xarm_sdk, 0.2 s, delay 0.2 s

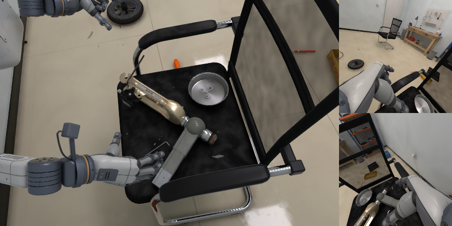R 361 -336 708, 40 67 -63, 79 -60 -13, 96, tips 15 -12 123, 21 106 124, 4 106 125, -13 107 122, -28 104 102. L 351 83 768, 75 -26 -61, -33 -94 0, 71, tips 15 12 123, 15 -105 124, 6 -43 76, -10 -40 69, -22 -38 62. Camera 426 -604 1312, 4 49 -87, 98 -20 -7
right.set_servo_cartesian([361.1, -336.4, 708.1, -167.9, -50.1, 43.3])
right.set_gripper_position(850)
right.move_thumb(14.9, -12.0, 123.1)
right.move_index(21.1, 105.6, 124.3)
right.move_middle(3.9, 106.3, 125.3)
right.move_ring(-12.6, 106.7, 121.6)
right.move_little(-28.2, 104.3, 102.2)
left.set_servo_cartesian([351.5, 82.7, 768.4, -180.0, -52.4, -19.4])
left.set_gripper_position(629)
left.move_thumb(15.2, 11.9, 123.1)
left.move_index(15.5, -104.8, 124.0)
left.move_middle(5.9, -43.4, 75.8)
left.move_ring(-10.3, -39.6, 69.2)
left.move_little(-21.7, -38.3, 62.2)

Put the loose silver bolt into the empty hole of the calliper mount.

left.set_servo_cartesian([372.0, 64.4, 752.0, -169.3, -48.4, -39.8])
left.set_gripper_position(364)
left.move_thumb(15.3, -8.8, 117.2)
left.move_index(15.5, -81.4, 113.0)
left.move_middle(5.9, -43.0, 75.2)
left.move_ring(-10.2, -40.4, 66.1)
left.move_little(-21.4, -39.0, 60.1)
